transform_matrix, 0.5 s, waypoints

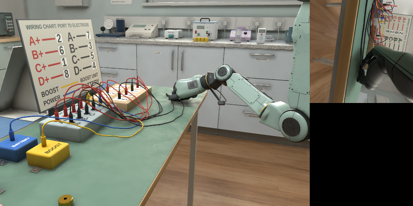R 519 -270 726, 51 -66 -56, 80 60 4, 0, tips 22 45 128, 24 70 130, 8 53 76, -13 50 69. Base. Camera 235 881 1084, 31 -90 -30, -94 -33 1
matrix: -0.307 0.803 0.511 0.519 0.465 0.595 -0.655 -0.270 -0.830 0.037 -0.556 0.726; gripper: 0.000; thumb: 0.022 0.045 0.128; index: 0.024 0.070 0.130; middle: 0.008 0.053 0.076; ring: -0.013 0.050 0.069
base: 0.000 0.000 0.000

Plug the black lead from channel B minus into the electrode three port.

matrix: -0.314 0.802 0.508 0.518 0.465 0.597 -0.654 -0.270 -0.828 0.031 -0.560 0.730; thumb: 0.025 0.059 0.119; index: 0.028 0.053 0.121; ring: -0.013 0.051 0.068
